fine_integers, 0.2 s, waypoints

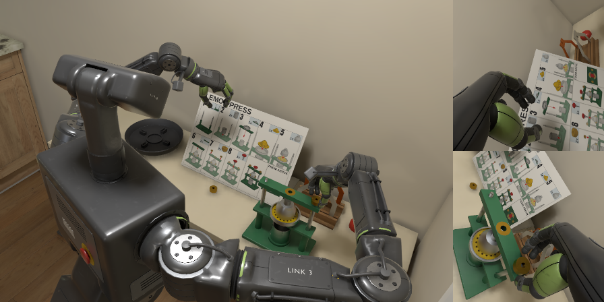R 517 -189 246, 0 0 -100, 57 82 0, 35, tips 14 22 125, 24 72 126, 6 72 125, -10 40 66, -21 39 60. L 522 239 334, 31 2 -95, -73 64 -23, 34, tips 14 -22 124, 24 -71 125, 6 -71 125, -10 -40 66, -21 -39 60. Base. Camera -208 -533 977, 56 55 -62, 73 -68 7
51699,-18931,24606,-9314,-29980,-65,3473,1438,2229,12483,2387,7200,12557,603,7204,12541,-966,4037,6623,-2093,3912,5963,52182,23852,33369,-12025,25751,-1716,3411,1446,-2215,12416,2366,-7142,12501,596,-7109,12509,-955,-3991,6565,-2150,-3879,5964,0,0,0

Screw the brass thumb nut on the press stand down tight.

51684,-18950,23694,-9310,-29981,-57,3474,1451,2210,12485,2385,7206,12555,599,7233,12537,-968,4037,6628,-2150,3919,5903,52163,23854,33380,-12024,25755,-1709,3436,1459,-2139,12420,2368,-7193,12506,594,-7103,12512,-958,-3984,6561,-2113,-3928,5925,3,8,7
